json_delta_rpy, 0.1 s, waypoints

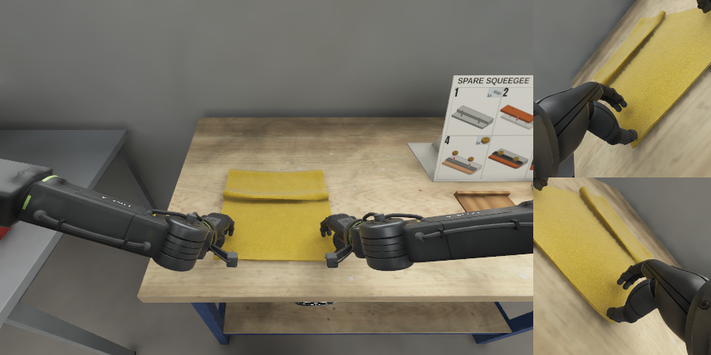R 417 -153 905, 2 1 -100, 98 20 2, 42, tips 13 12 104, 20 66 105, 5 67 105, -8 33 56, -18 32 50. L 419 100 906, 2 0 -100, -98 21 -2, 42, tips 12 -12 105, 20 -66 105, 6 -67 105, -9 -33 55, -18 -33 50. Base. Head 0 46. Camera 135 0 1419, 70 0 -72, 0 -100 0

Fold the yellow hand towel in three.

{"right": {"position": {"x": -0.1, "y": 0.7, "z": -13.5}, "rotation": {"roll": 0.0, "pitch": -0.1, "yaw": 0.5}, "thumb": {"thumb_x": 0.1, "thumb_y": -0.3, "thumb_z": 0.0}, "index": {"index_x": 0.0, "index_y": 0.2, "index_z": 0.0}, "middle": {"middle_x": 0.0, "middle_y": 0.1, "middle_z": 0.0}, "ring": {"ring_x": 0.0, "ring_y": 0.1, "ring_z": 0.0}, "little": {"little_x": 0.2, "little_y": -0.1, "little_z": -0.1}}, "left": {"position": {"x": -1.1, "y": -0.3, "z": -14.5}, "rotation": {"roll": 0.0, "pitch": -0.1, "yaw": 0.5}, "grip": 0.51, "thumb": {"thumb_x": 0.1, "thumb_y": 0.3, "thumb_z": 0.0}, "index": {"index_x": 0.0, "index_y": -0.2, "index_z": 0.0}, "middle": {"middle_x": 0.0, "middle_y": -0.1, "middle_z": 0.0}, "ring": {"ring_x": -0.1, "ring_y": 0.0, "ring_z": -0.6}, "little": {"little_x": 0.3, "little_y": 0.0, "little_z": 0.1}}, "base": {"forward": 0.3, "left": 0.0, "turn_left": 0.0}, "head": {"pan": -0.8, "tilt": -0.1}}
